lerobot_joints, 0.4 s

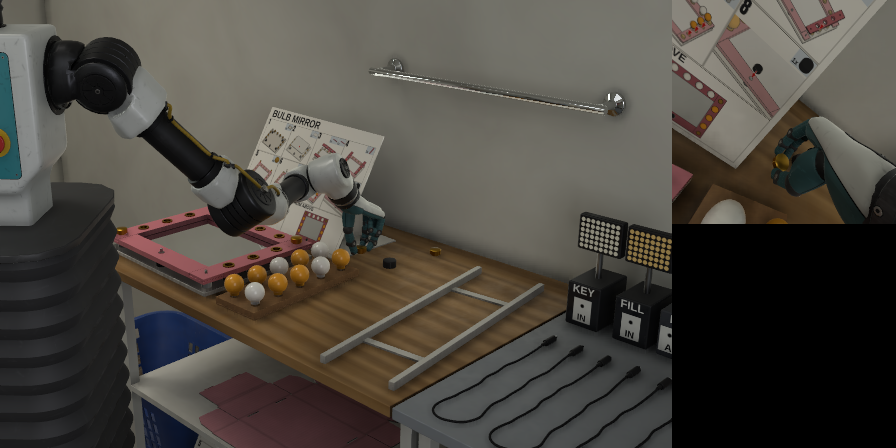R joints 17 36 65 13 -55 38, 475 -592 42, 0 0 -100, 71 -71 0, 19, tips 15 28 124, 24 61 126, 6 64 125, -10 41 58, -21 40 52. Torso joints 399. Base. Camera -1443 -607 779, 94 3 -34, 3 -100 -1
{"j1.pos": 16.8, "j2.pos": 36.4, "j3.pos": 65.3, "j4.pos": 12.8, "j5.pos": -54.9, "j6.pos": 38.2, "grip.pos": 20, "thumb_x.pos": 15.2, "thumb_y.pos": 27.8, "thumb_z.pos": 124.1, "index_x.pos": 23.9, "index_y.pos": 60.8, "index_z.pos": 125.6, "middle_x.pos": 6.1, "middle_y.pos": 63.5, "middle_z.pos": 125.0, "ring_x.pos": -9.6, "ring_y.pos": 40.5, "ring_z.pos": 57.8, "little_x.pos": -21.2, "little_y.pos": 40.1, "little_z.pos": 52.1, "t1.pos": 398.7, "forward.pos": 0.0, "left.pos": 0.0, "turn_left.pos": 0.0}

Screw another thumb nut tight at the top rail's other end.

{"j1.pos": 3.9, "j2.pos": 48.2, "j3.pos": 84.9, "j4.pos": 31.7, "j5.pos": -56.0, "j6.pos": 27.4, "grip.pos": 4, "thumb_x.pos": 16.2, "thumb_y.pos": 38.8, "thumb_z.pos": 121.2, "index_x.pos": 22.8, "index_y.pos": 55.5, "index_z.pos": 124.7, "middle_x.pos": 6.1, "middle_y.pos": 59.1, "middle_z.pos": 123.2, "ring_x.pos": -10.1, "ring_y.pos": 41.4, "ring_z.pos": 56.7, "little_x.pos": -21.0, "little_y.pos": 40.6, "little_z.pos": 51.2, "t1.pos": 398.8, "forward.pos": -0.1, "left.pos": -0.1, "turn_left.pos": 0.0}
